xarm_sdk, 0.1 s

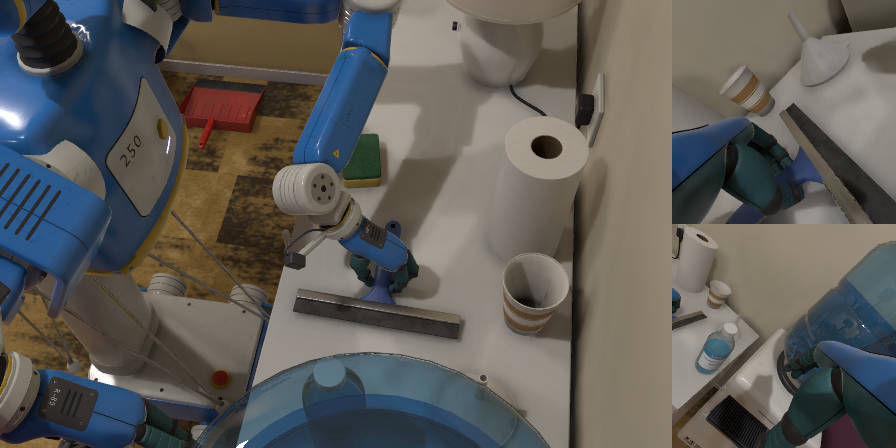R 288 -436 345, 0 0 -100, 100 0 0, 96, tips 15 -12 123, 21 106 124, 4 106 125. L 467 -50 22, 0 1 -100, -100 4 0, 21, tips 15 -28 124, 21 -64 125, 3 -65 125. Camera 558 -618 1032, -15 54 -83, 98 18 -6
right.set_servo_cartesian([287.6, -436.2, 345.4, -179.9, -0.1, 90.0])
right.set_gripper_position(850)
right.move_thumb(15.0, -12.0, 123.1)
right.move_index(21.2, 105.6, 124.2)
right.move_middle(4.0, 106.3, 125.3)
left.set_servo_cartesian([466.9, -50.2, 22.2, -179.9, 0.4, -92.5])
left.set_gripper_position(186)
left.move_thumb(15.2, -28.5, 124.1)
left.move_index(20.8, -63.8, 125.3)
left.move_middle(3.4, -65.2, 125.1)

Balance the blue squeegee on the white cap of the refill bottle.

right.set_servo_cartesian([287.2, -436.1, 345.5, -179.9, 0.0, 90.0])
left.set_servo_cartesian([466.8, -52.5, 49.9, -179.9, 0.4, -92.5])
left.set_gripper_position(55)
left.move_thumb(17.8, -54.2, 114.6)
left.move_index(20.1, -46.2, 118.6)
left.move_middle(3.9, -55.8, 121.5)
